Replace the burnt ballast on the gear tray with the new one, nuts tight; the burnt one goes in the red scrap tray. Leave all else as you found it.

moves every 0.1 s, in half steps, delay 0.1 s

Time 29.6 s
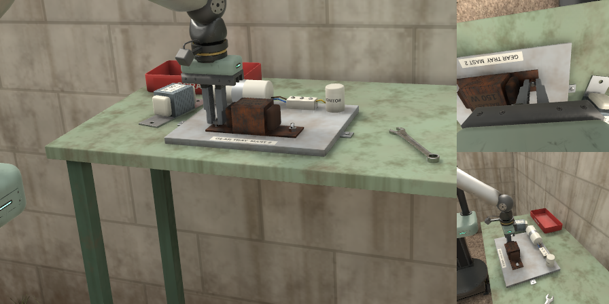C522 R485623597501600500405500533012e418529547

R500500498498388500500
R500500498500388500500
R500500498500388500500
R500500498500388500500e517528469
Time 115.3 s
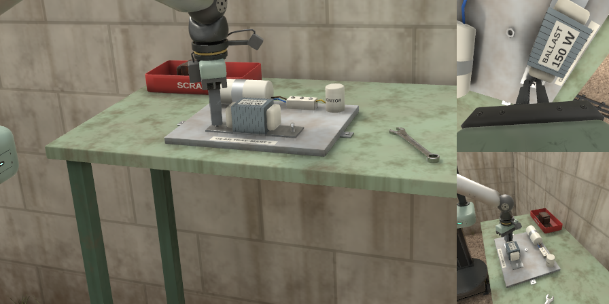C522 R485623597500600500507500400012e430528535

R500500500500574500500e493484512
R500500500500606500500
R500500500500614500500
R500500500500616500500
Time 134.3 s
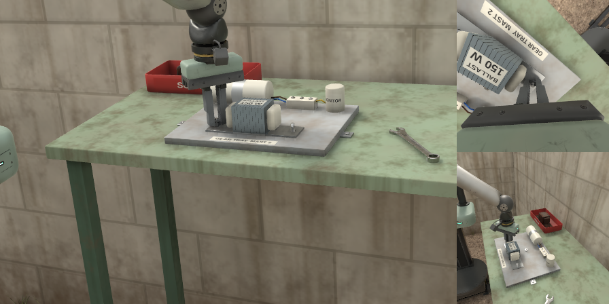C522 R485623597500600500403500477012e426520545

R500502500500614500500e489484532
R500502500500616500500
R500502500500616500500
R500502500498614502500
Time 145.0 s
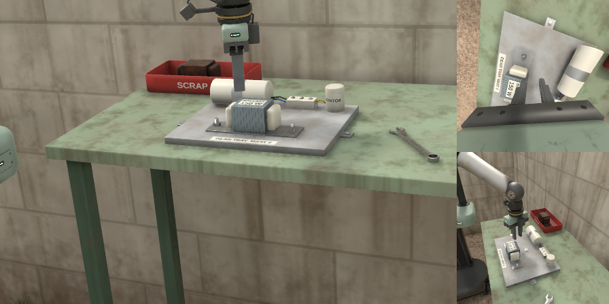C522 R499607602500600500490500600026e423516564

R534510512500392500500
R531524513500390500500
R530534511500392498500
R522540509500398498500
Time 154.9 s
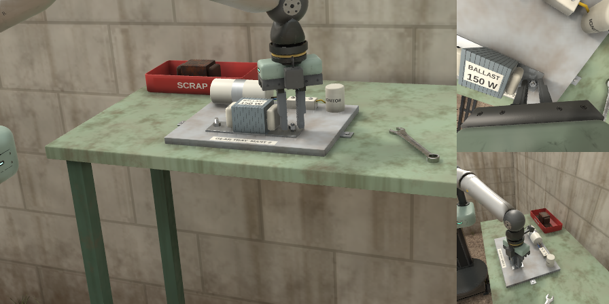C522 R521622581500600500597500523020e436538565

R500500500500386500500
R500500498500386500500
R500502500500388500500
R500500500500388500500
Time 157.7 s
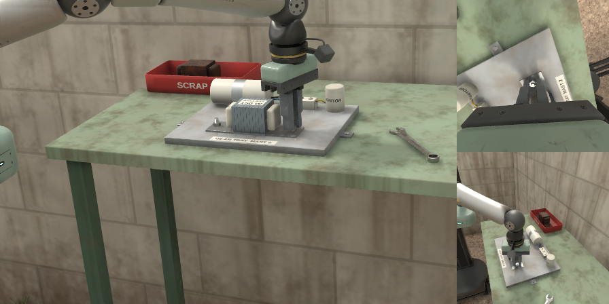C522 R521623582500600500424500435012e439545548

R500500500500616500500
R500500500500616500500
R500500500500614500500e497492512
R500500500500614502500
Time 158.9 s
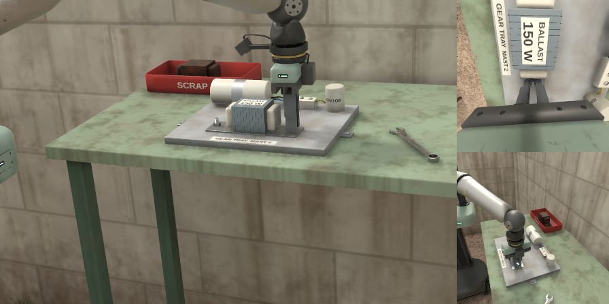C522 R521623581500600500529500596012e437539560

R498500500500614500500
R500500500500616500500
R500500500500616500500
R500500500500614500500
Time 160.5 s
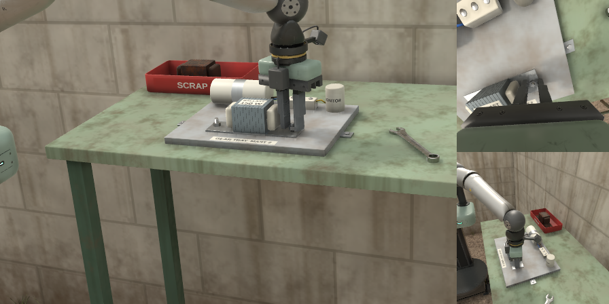C522 R521623581500600500578500437020e436538569

R500500500500410500500
R500500500500392500500
R500500500500388500500
R500500500500388500500
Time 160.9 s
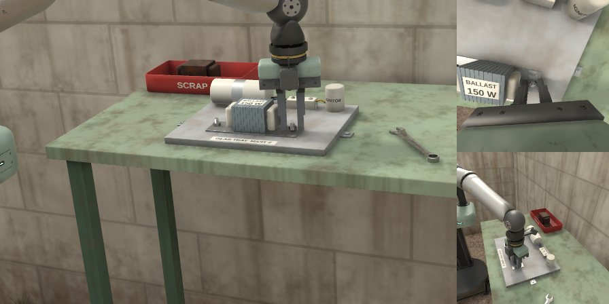C522 R521623581500600500600500500020e436538566

R500500500500386500500
R500500500500386500500
R500500500500388500500e505504472
R500500500500388500500
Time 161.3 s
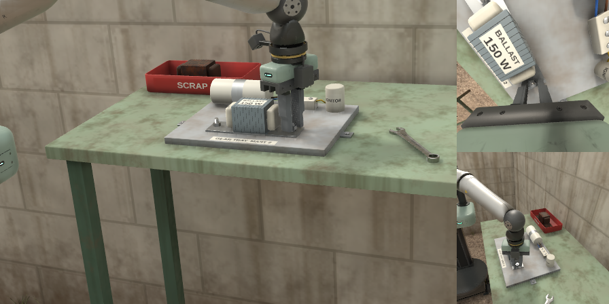C522 R521623582500600500564500577020e437538562

R500500498500388500500
R498500500500388500500
R500500502500386500500
R500500500500386500500
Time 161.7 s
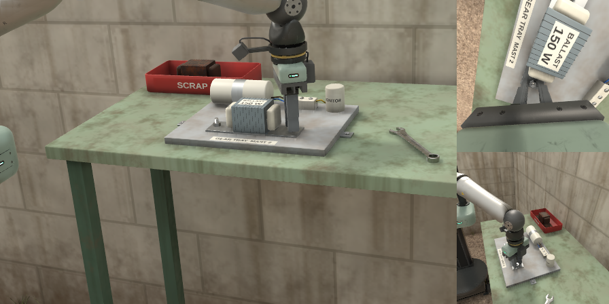C522 R521623581501600500482500598020e437539557

R500500500500388500500
R500500500500388500500
R500502500498388500500
R500500500498388500500
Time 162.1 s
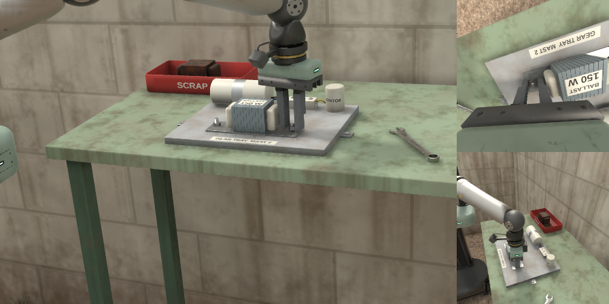C522 R521623582500600500413500549020e438541553

R500500500500388500500
R500500500500388500500
R500500500500386500500e503514480
R500500500500386500500
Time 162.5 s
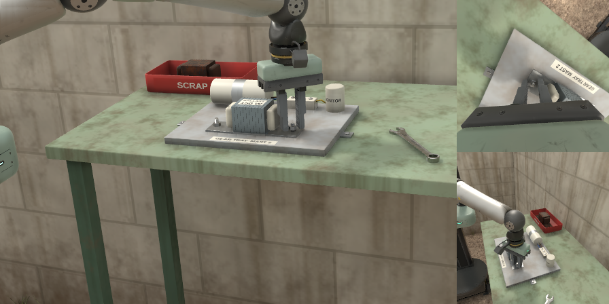C522 R521623582500600500406500466020e439543550

R500500498500388500500
R500500500500388500500
R500502500500396500480
R500500500500436500500
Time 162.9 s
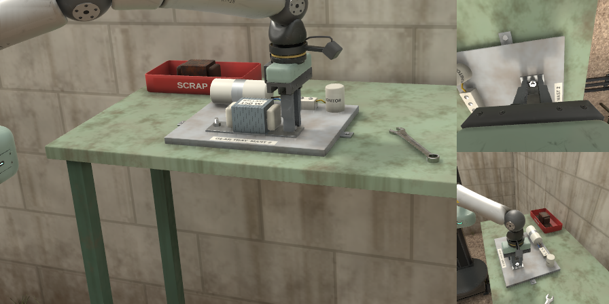C522 R521623581500600500465500406020e440546547

R500498500500478500500
hold
R500498500500508500500
R500498500500550500500
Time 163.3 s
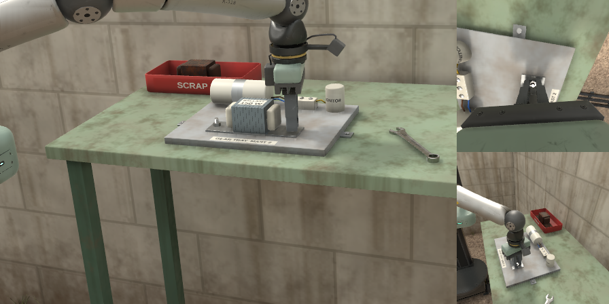C522 R521623581500600500483500401012e440546546

R500498500500594500500
R500498500500612500500
R500498500500616500500e496490508
R500500500500616500500
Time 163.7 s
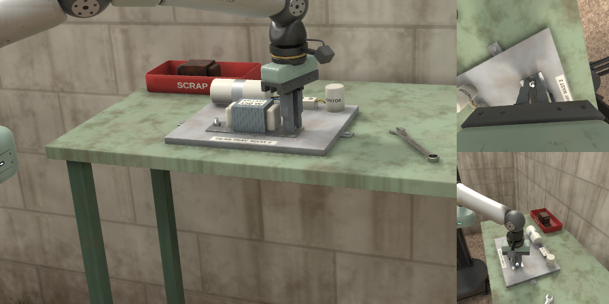C522 R521623582500600500423500436012e439545548

R500500500500614500500
R500500500500616500500
R500500500500616500500
R500498500500614500500
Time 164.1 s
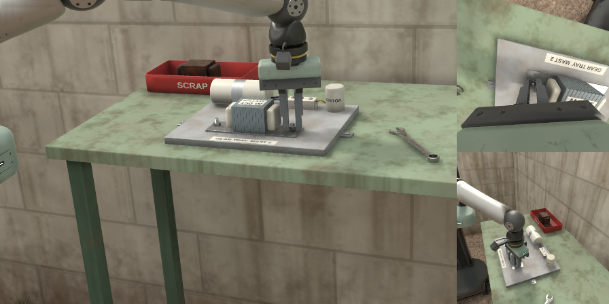C522 R521623582500600500402500520012e439542551

R500498500500614502500
R498498500500616502500
R498498500500616500500e498492510
R498498500500616500500
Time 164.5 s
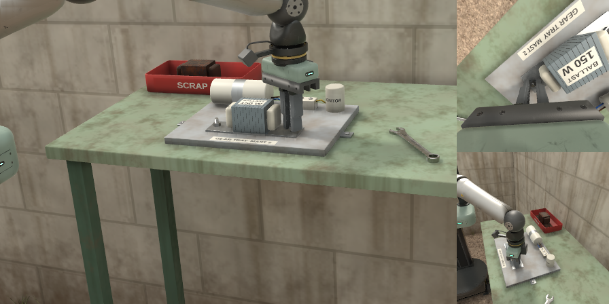C522 R521623582500600500454500589012e438540555

R498498500500614502500
R498498500500614502500
R498500500500616500500
R498500500500616500500
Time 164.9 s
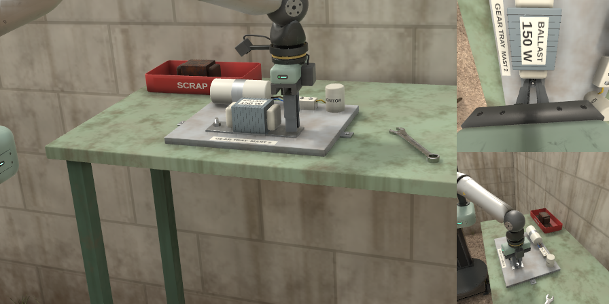C522 R521623581500600500540500592012e437539559

R498500500500616500500
R498500500500614500500
R500500500500614500500
R500500500500616500500
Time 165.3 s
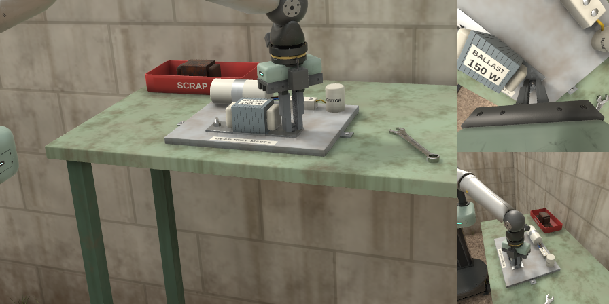C522 R521623581500600500596500526012e436538564

R500500500500616500500
R500500500502616500500
R500500500502606500500
R500498500500566500500
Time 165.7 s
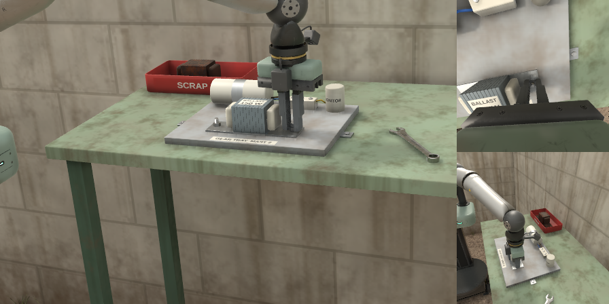C522 R521623581500600501581500442012e436538568

hold
hold
hold
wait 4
R500496500500500500510
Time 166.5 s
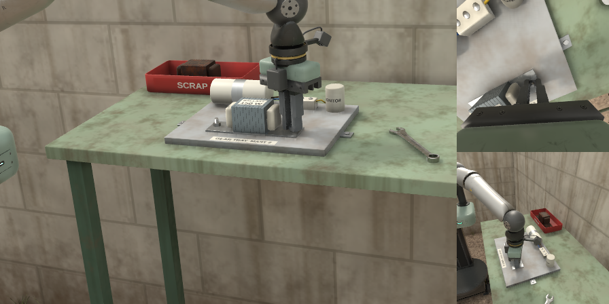C522 R521623581500600500569500428012e435538570

R500496500500500500508
hold
hold
R500502500500474500500
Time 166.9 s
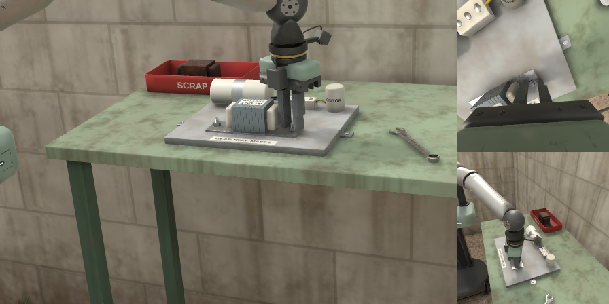C522 R521623581500600500569500428020e435538570

R500502500500428500500
R500500500500398500500
R500500500500388500500e505502474
R500500500500388500500
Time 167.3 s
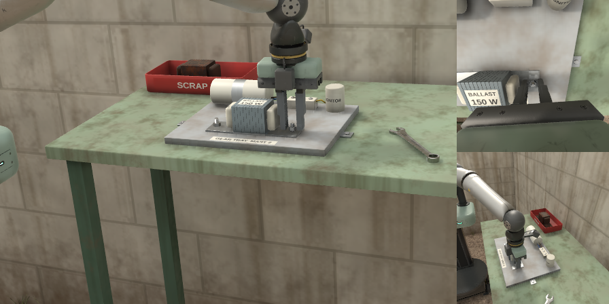C522 R521623582500600500597500477020e436538568

R500500500500388500500
R500500502500388500500
R500500500500386500500
R500500498500386500500
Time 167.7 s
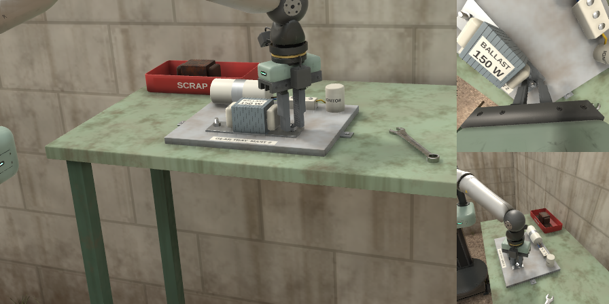C522 R521623582500600500580500560020e437538563

R500500500500388500500
R500502500500388500500
R500502500500388500500
R498500500500388500500
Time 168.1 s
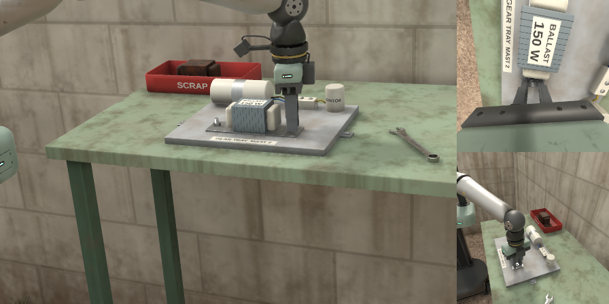C522 R521623581500600500505500600020e437539559

R500498500500386500500
R500500500500388500500e505510478
R500500500500388500500
R500500500500388500500
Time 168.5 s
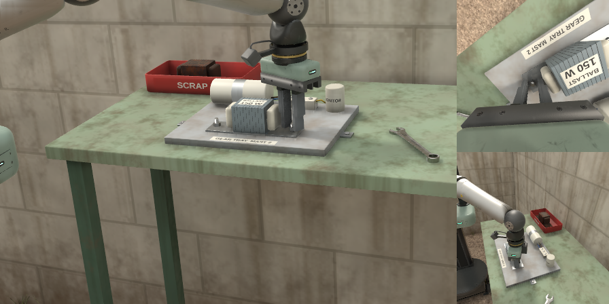C522 R521623582500600500427500568020e438541554

R500500500500388498500
R500500500500388498500
R500500500500386500500
R500502500500386500500
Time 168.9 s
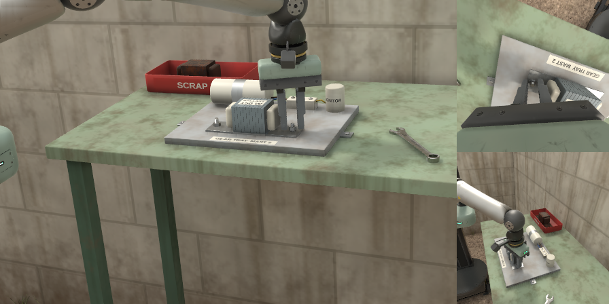C522 R521623582500600500401500488020e439542551

R500500500500388500500
R500500500500388500500e505516482
R500500500500388500500
R500500498500414500480
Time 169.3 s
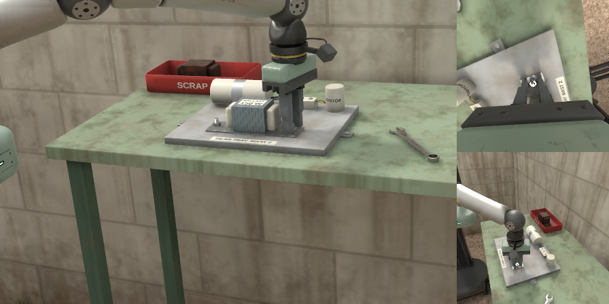C522 R521623582500600500446500416020e440545547

R500500502500460498500
hold
hold
R500502500500526500500
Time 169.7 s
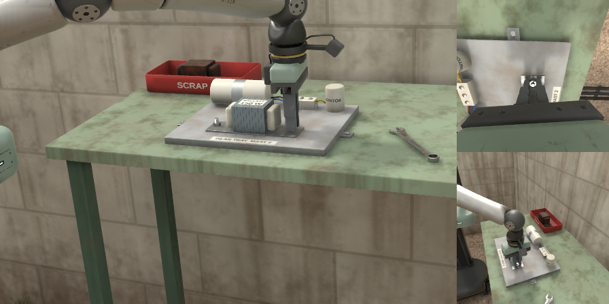C522 R521623582500600500472500404012e440546546

R500502500500574500500
R500502500500606500500
R500502500500614500500
R500502500500616500500
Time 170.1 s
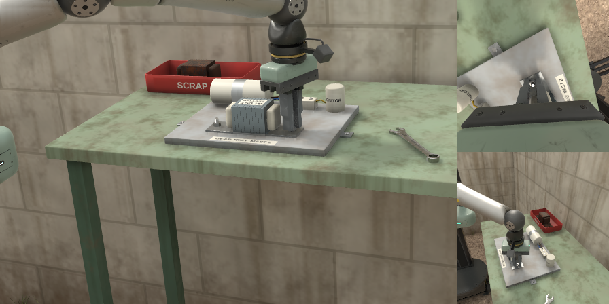C522 R521623582500600500422500437012e439544548

R500502500500614500500
R500502500500614500500e498496510
R500502500502616500500
R500502500502616500500
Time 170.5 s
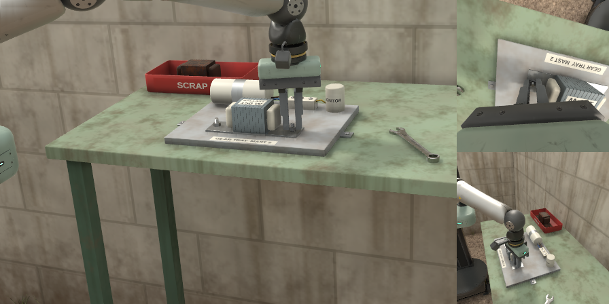C522 R521623582500600500402500521012e439542551

R500502500500616502500
R500502500500616502500
R500502500500614500500
R500502500500614500500
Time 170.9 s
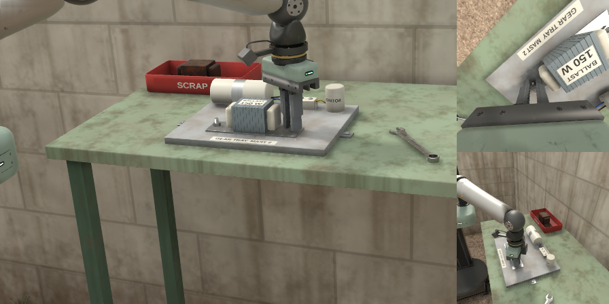C522 R521623581500600500455500589012e438541555

R500502500500616500500
R500502500500616500500
R500502500500616500500
R500502500500614500500
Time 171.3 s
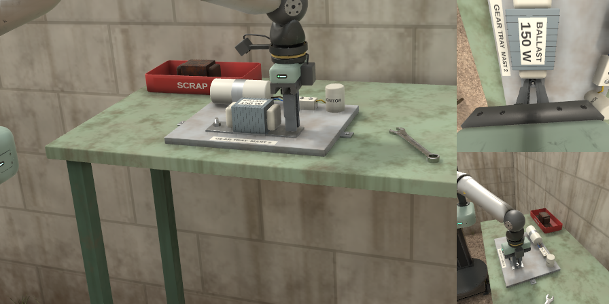C522 R521623581500600500541500591012e437539559

R500502500500614500500
R500502500502616500500e497496512
R500502500500616500500
R500502500500614500500
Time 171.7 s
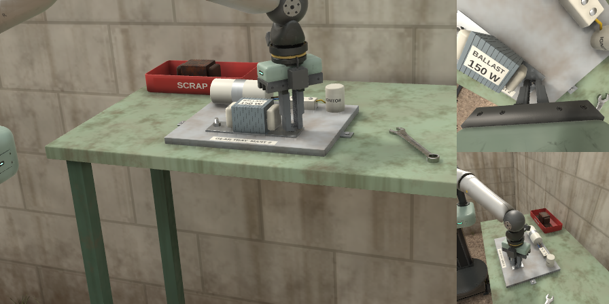C522 R521623581500600500597500525012e436538563

R500502500500614500500
R500502500500616500500
R500502500500616500500
R500502500500588500500
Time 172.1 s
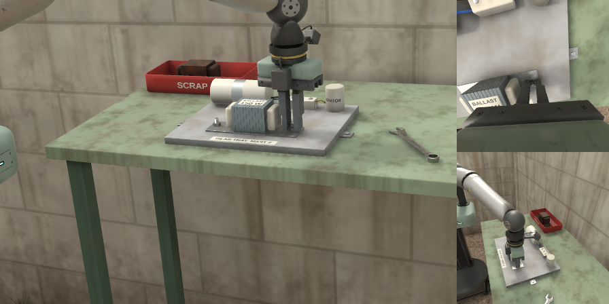C522 R521623581500600500580500440012e436538568

R500502500500542500500
hold
hold
R500500500500498500510
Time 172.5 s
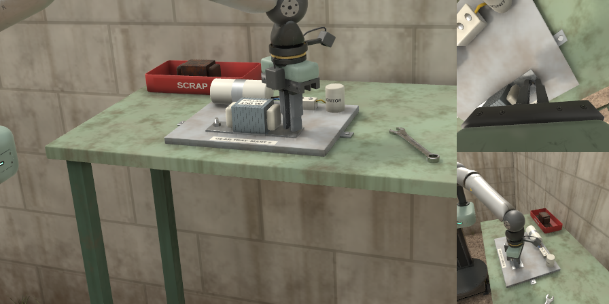C522 R521623581500600500559500419012e435538570

R500500500500498500508
hold
R500500502
R500500500500492500500
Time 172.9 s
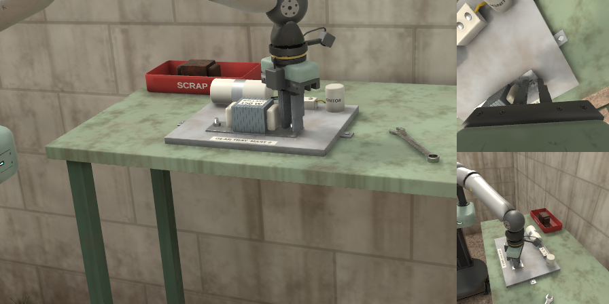C522 R521623581500600500559500420020e435538570

R500500500500452500500
R500500500500408500500
R500500500500390500500
R500500500500388500500
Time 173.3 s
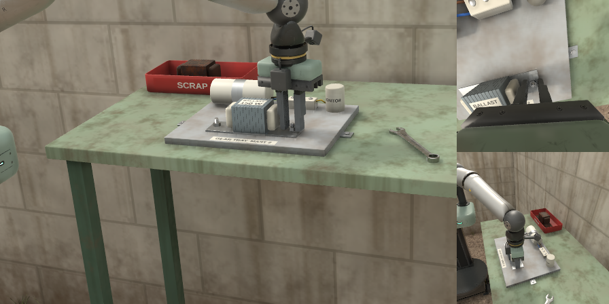C522 R521623582500600500590500456020e436538569

R500500500500388500500
R500500500500386500500e505502472
R500500498500386500500
R500500498500388500500
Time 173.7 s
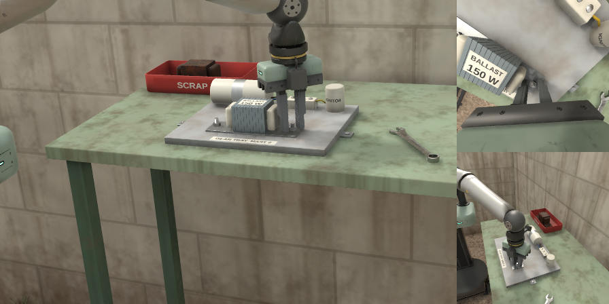C522 R521623582500600500591500541020e437538564

R500500502500388500500
R500500500500388500500
R500500500500388500500
R500500500500388500500
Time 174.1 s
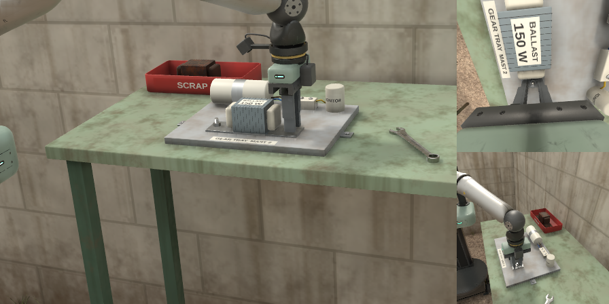C522 R521623581500600500528500596020e437539559

R500500500500388500500
R500500498500388500500
R500500500500386500500
R500500500500386500500
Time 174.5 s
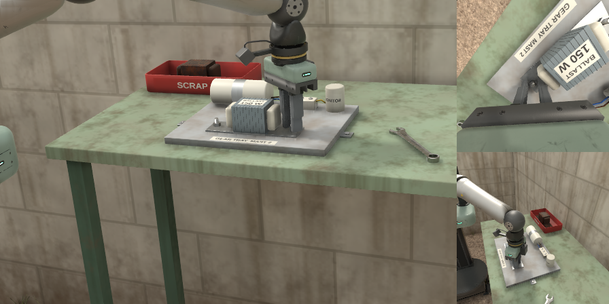C522 R521623581500600500445500583020e438540555

R500502500500388500500
R500500500500388500500e503512478
R500500500500388500500
R500500500500388500500
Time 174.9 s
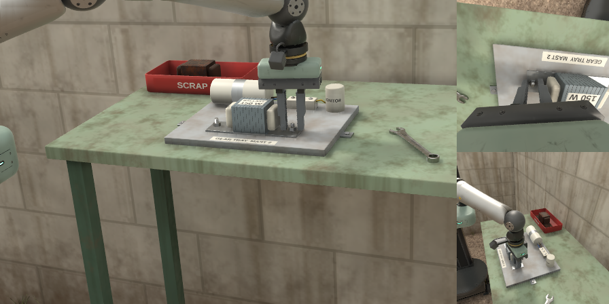C522 R521623581500600500401500511020e439542551

R500500502500386500500
R500500500500388500500
R500500500500388498500
R500502500500394500480
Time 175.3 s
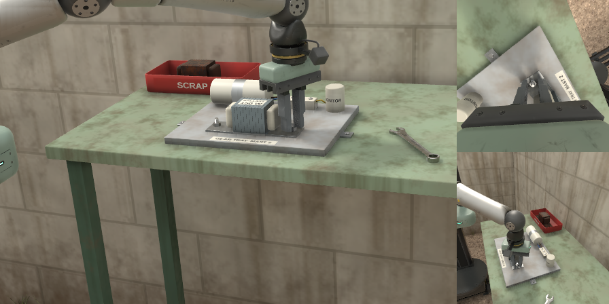C522 R521623581500600500428500431020e440545548

R500500500500436500500
R500500500500480500500
hold
R500500500500508500500
